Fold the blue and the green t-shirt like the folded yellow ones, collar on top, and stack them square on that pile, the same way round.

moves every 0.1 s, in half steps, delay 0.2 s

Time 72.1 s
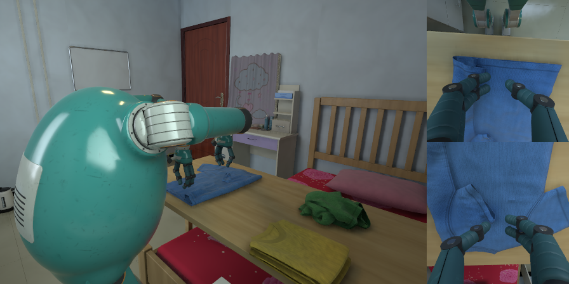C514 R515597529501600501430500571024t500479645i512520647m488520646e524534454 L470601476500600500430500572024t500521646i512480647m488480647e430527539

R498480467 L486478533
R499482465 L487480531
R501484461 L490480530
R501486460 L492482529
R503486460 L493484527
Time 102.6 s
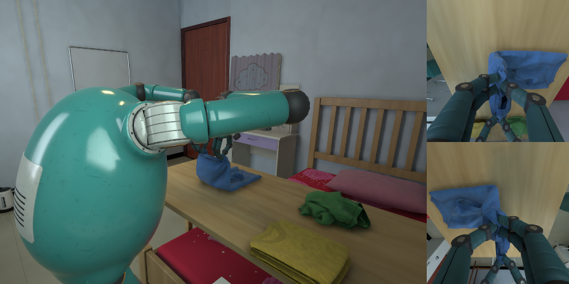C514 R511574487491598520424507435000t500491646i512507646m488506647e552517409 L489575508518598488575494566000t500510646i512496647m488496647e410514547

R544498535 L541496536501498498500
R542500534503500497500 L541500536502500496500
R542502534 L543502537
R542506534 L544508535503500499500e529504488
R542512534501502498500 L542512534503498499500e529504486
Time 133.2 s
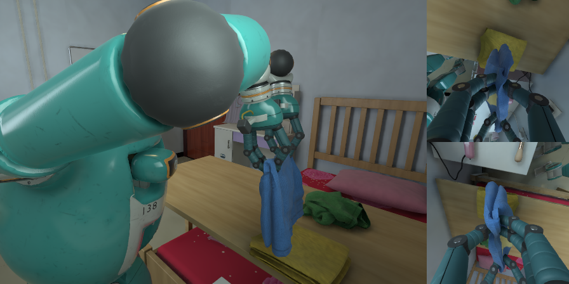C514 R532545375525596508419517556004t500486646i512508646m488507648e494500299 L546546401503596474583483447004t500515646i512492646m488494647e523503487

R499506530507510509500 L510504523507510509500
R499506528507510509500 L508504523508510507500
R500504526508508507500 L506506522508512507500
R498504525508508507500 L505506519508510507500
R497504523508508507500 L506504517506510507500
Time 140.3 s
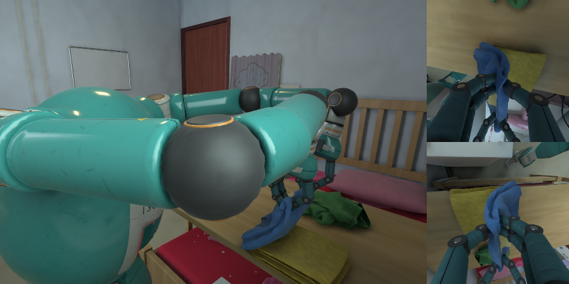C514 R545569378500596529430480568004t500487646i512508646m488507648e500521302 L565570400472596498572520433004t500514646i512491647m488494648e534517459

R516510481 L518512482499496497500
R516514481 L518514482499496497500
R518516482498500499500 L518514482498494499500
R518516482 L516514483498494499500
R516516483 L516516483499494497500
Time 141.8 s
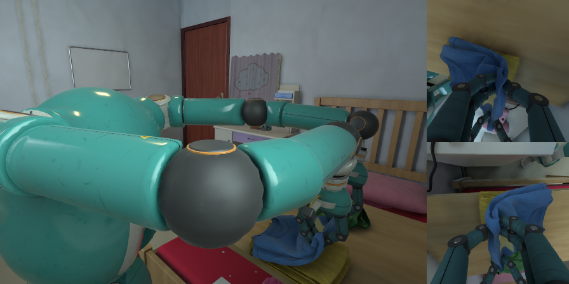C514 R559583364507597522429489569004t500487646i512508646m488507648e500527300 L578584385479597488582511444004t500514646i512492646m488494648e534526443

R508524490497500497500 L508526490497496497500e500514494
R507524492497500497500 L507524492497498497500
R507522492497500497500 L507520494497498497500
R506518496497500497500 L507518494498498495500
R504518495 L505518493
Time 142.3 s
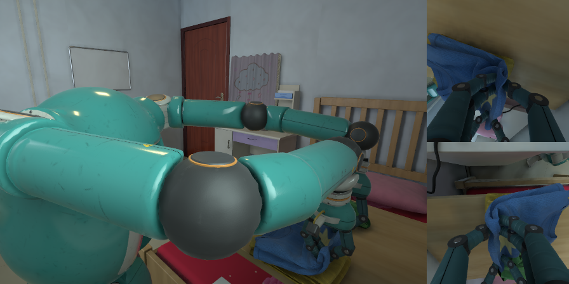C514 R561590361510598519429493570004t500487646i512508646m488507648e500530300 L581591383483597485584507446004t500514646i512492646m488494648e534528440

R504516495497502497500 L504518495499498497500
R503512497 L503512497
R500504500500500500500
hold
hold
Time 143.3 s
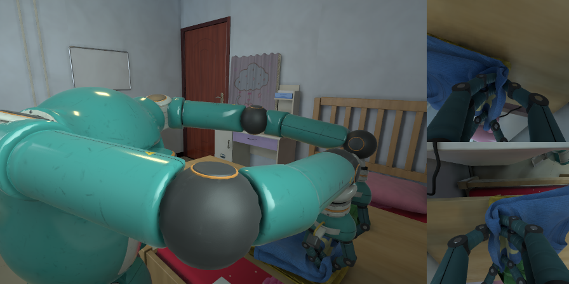C514 R562595360512598517429496571004t500487646i512508646m488507648e500532300 L582596382486598484585504447004t500514646i512492646m488494648e534531440

R494506509 L495506507
R492506510t500515493i500490496m500487494 L495504507
R492504510t500518492i500489495m500486493 L495502507
R493502508t500520490i500487494m500484492 L497502507
R492504510t500522489i500485493m500482491 L495504507
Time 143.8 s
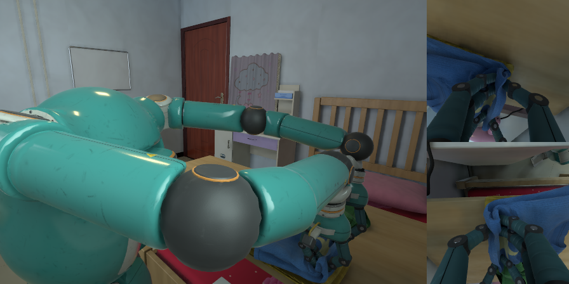C514 R561597362512598517429497570003t500487646i512507646m488507648e500533301 L581597383486598484585503447004t500514646i512492646m488494648e534532443

R492504510t500524488i500484492m500481490 L495502507t500486494i500509496m500511495
R493502508t500525487i500483492m500480490 L497502507t500484493i500511496m500513494
R493502508 L498500506t500481492i500513495m500514493
R495502507 L498500506t500479490i500514494m500516492
L498500504t500477488i500516492m500518490
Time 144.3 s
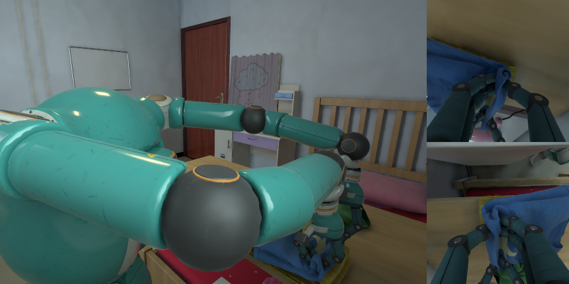C514 R559597364512598517429497570003t500487646i512507646m488506647e500533301 L580597384486598484585503447004t500514646i512492646m488494648e534532446

Lt500475487i500518491m500520489
R497500501
hold
hold
R500502500
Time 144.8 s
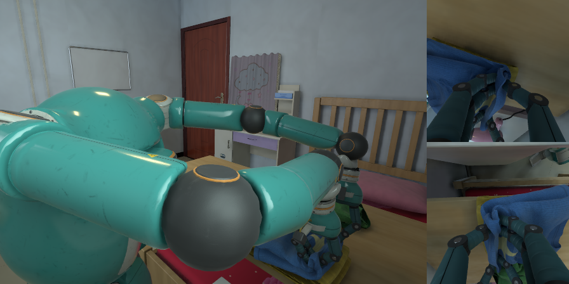C514 R558597365512598517429497570003t500487646i512507646m488506647e500533301 L579598385486598484585503447003t500514646i512492646m488494647e535532447

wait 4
R500492500 L499492502
R498482499501500503500 L498482504501502503500
R497474501 L498474504501504503500
R497474501503500503500t500519491i500487494m500484492 L497474503501504503500t500481491i500513494m500515493
R497472501t500513495i500492497m500489495 L496474505503502503500t500487494i500508496m500510495
R497472501502502501500i500493497 L496474505503502503500t500487495i500508497
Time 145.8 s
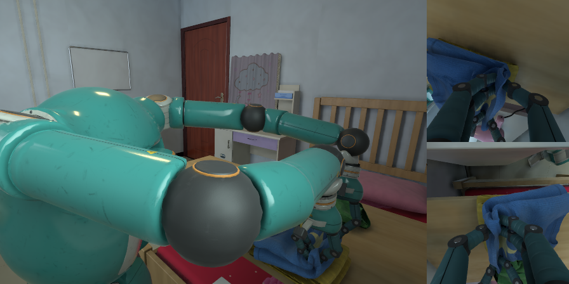C514 R558594365511598518429495570003t500487646i512507646m488506647e500532301 L579594386485598485584505446003t500514646i512492646m488494647e535530447

R497472503503502503500t500513495 L495472507501504503500
R496474505503500503500e500482500 L494472509503504503500
R495472507503498503500 L494472509503504503500
R493470508503500503500 L493472508503504503500
R490470509503500503500 L491470511503504503500
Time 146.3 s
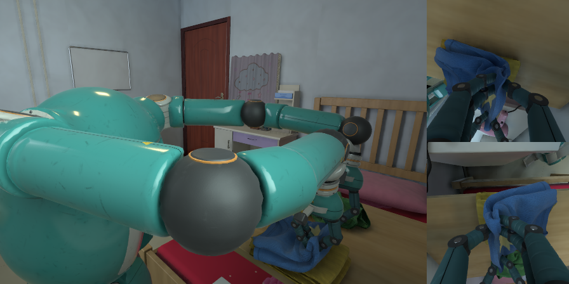C514 R557586366509598520430492570003t500487646i512508646m488507647e500528300 L578587387481597487582508444004t500514646i512491647m488494647e535526447

R489470511503500503500 L489470511503504503500e500478506
R488470514503500503500 L488470513502504505500e499476508
R487470516503500503500 L488468514502504505500
R487470516505500504500 L487470516503504503500
R485468515505500504500 L488468514503504503500
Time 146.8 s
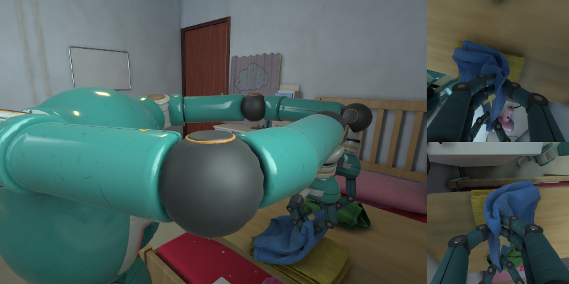C514 R554578369506597523429488570003t500487646i512508647m488507647e500524301 L575578390478597490580512441004t500514646i512491647m488493647e535521449

R485468515503498503500 L485468515503504503500
R485468515m500489495 L484468517503504503500
R484468517501500503500 L484468519503504503500
R484468519503500503500 L482468517501504503500
R481466520 L484466519501504503500
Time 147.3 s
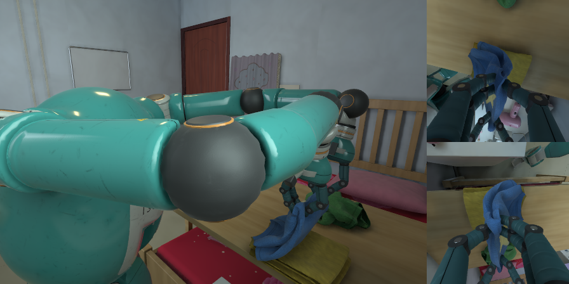C514 R550569373503597526429484569003t500487646i512508647m488507647e500521301 L571570395475597494577516438004t500514646i512491647m488493647e534517453

R481466520504500502500e500476504 L481466520501506503500
R480470522503500503500 L478468521501504503500
R480472522 L478472523503504503500
R477472525501500503500 L479472524503504503500
R477474525 L478474523501504503500e492480525
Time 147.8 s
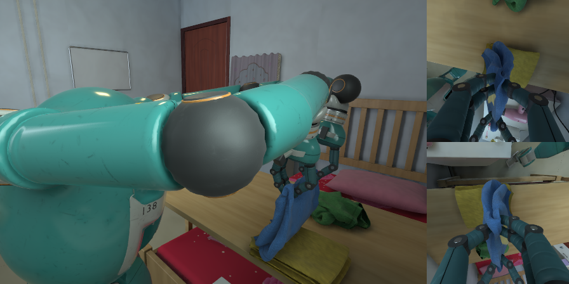C514 R545560379501596528430481568003t500487646i512508647m488507647e500516303 L565561400472596496574519435004t500514646i512491647m488494647e533513460

R476476527502500501500 L474476526501506503500
R473476528 L475478529500506500500
R473480530 L475482531500504500500
R472480532 L473480530500504500500
R472484532 L472482532500506500500
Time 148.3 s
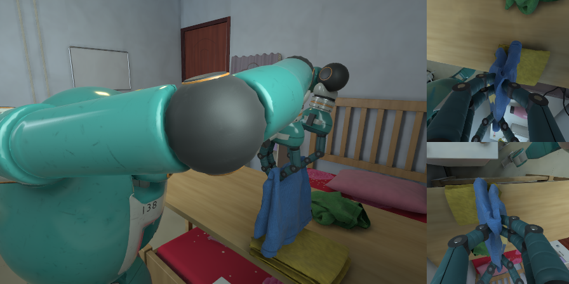C514 R538553386500596529430479568003t500487646i512508647m488507648e501512306 L559554407471596499570520432004t500514646i512491647m488494647e531508467

R473488530 L470488531499506502500
R469492533 L469494533501504503500
R469498535502500501500 L469500535
R468504537 L468504537e483494543
R468508537501500503500e506496517 L466506536501500503500e481494542
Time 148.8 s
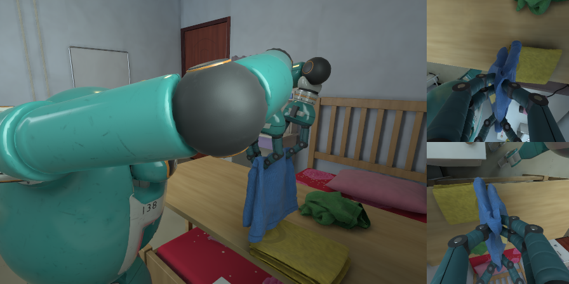C514 R530549395500596529430479568003t500487646i512508647m488507648e502509310 L551550416471596500567521429004t500514646i512491647m488494647e527507478

R473512530 L473510528
R482514518502500501500 L484514519502502501500
R490530509503500503500 L492530510503502503500
R497538501503498503500 L497538501503500503500
R505530493 L505530493
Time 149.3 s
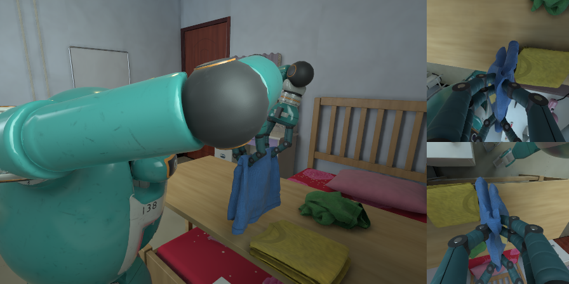C514 R522552403499595530430478568003t500487646i512508647m488507648e503509314 L543552424470595501567522429004t500514646i512491647m488494647e523506488

R512516487502500501500 L512516487
R519508480 L520508478
R527506470 L527506472500498500500
R531504465 L531504467
R531506467 L531504467
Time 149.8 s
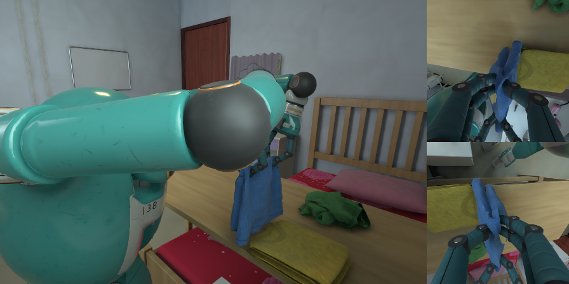C514 R524558402497595532430476567003t500487646i512508647m488507648e503514312 L545559423468595502567524429004t500514646i512491647m488494647e525510485

R527508470 L527506470e513500462
R524508473498500499500 L525508476500498500500e511500468
R521510476 L522510477499498497500e509504473
R519514480499500497500 L520514478499498497500e507508477
R518512482499502497500 L519514480499498497500e506506479
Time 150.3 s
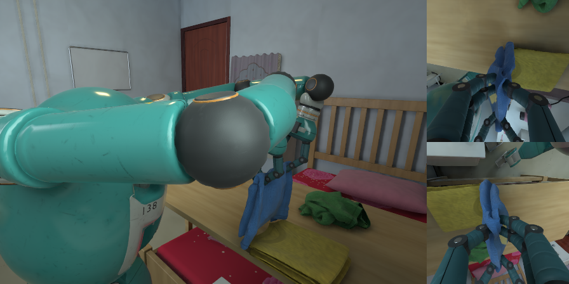C514 R532560392497595532430476567003t500487646i512508647m488507648e502516307 L553560414468595502567524430004t500514646i512491647m488494647e530511475

R516516481498502499500 L518518483498498499500
R516518481498500499500 L518516483
R516516483 L515516485499498497500
R515518485498500499500e496500494 L515518485
R512518486e498500495 L512518486
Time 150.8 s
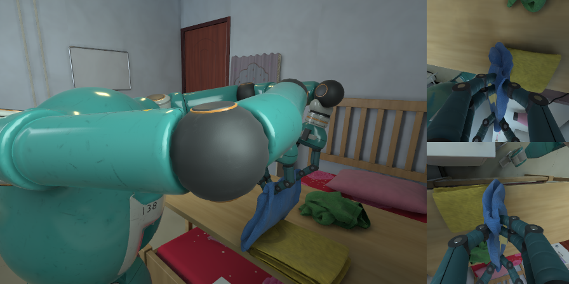C514 R537564387499595530430477568003t500487646i512508647m488507648e502519305 L558565408469595500569523431004t500514646i512491647m488494647e532513469

R512516486499500497500 L512518486498500499500
R512518487 L511518489
R507508494 L507506492
R501502498
hold
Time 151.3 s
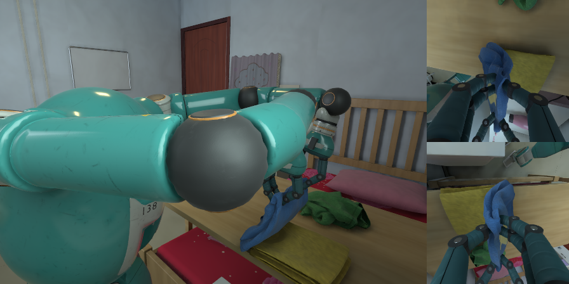C514 R541569383500596530430479568003t500487646i512508647m488507648e501520303 L562570404470595499570521431004t500514646i512491647m488494647e533516464

L499500502
hold
hold
R504504495498500499500 L507504494498498499500
R509506489 L511506489499496497500
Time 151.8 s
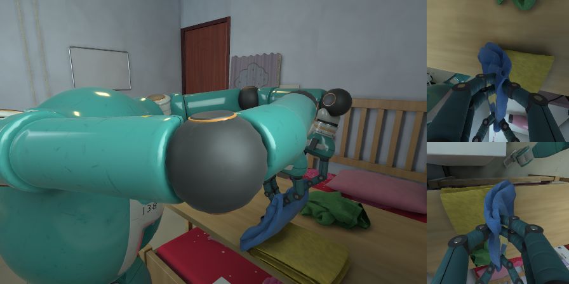C514 R541569383500596530430479568003t500487646i512508647m488507648e501520303 L562570404470596499570521431004t500514646i512491647m488494647e533516464

R512510486 L512510486
R513510484498502499500 L513512484498496499500
R513512484 L515512485498496499500
R513514484498500499500 L515512485499496497500
R516516483499500497500 L516516483499496497500
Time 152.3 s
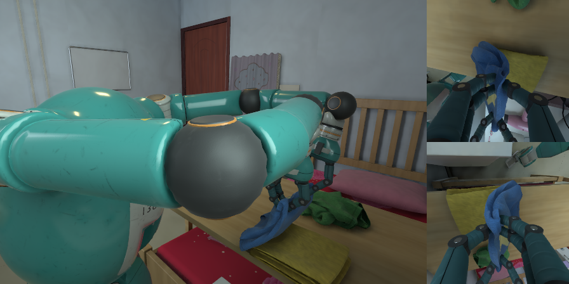C514 R544571380501596528430481569003t500487646i512508647m488507648e501521302 L565572401471596497572519434004t500514646i512491647m488494647e534518461

R516516481 L516518483499496497500
R515518480496502498500 L516518483499496497500
R514518482 L516520483497494497500
R514520482497500497500 L516522483495494496500
R516524483495500496500 L516522483496496494500
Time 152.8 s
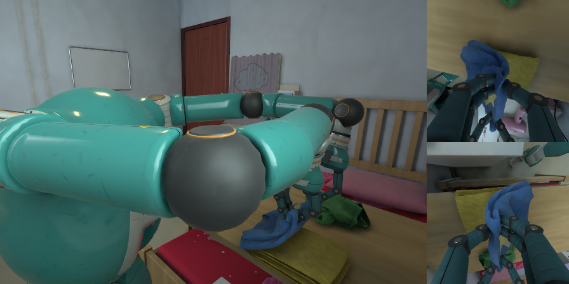C514 R548576375503596526430483569003t500487646i512508647m488507648e500523301 L570577396474596495575517436004t500514646i512491647m488493647e535520455

R516524483495500496500 L516522483496496494500
R513524484495500496500 L516524483498496495500
R513524484496500494500 L515526485498496495500e500506485
R513526484496502494500 L512526486495496496500
R511526485495502496500 L512522487495496496500
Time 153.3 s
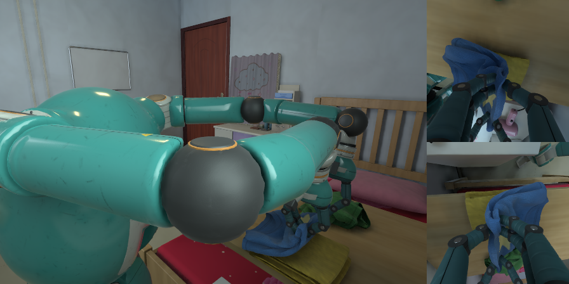C514 R553582370506597523430488570003t500487646i512508647m488507648e500526301 L574583391478597491578512439004t500514646i512491647m488493647e535524451

R510526487 L511526489498496495500
R509522489497500497500 L511524489498498495500
R509522489495500496500 L508522490497498497500
R506522491 L508522490497498497500
R505522493497500497500 L507522492497498497500
